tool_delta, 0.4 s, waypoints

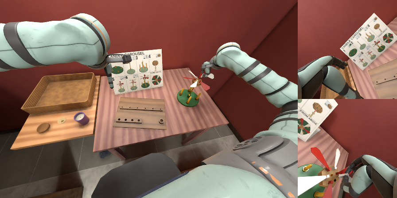R 344 377 473, 12 99 -4, 8 3 100, 0, tips 14 31 90, 16 45 92, 6 38 53. L -144 270 307, 0 100 0, 35 0 -94, 81, tips 13 10 103, 18 -89 104, 3 -90 105. Camera 605, 3 80 60, 100 -4 0

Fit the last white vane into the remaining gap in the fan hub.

R495500520501499514501t501505497i501494497m500500500 L500500500500500500500
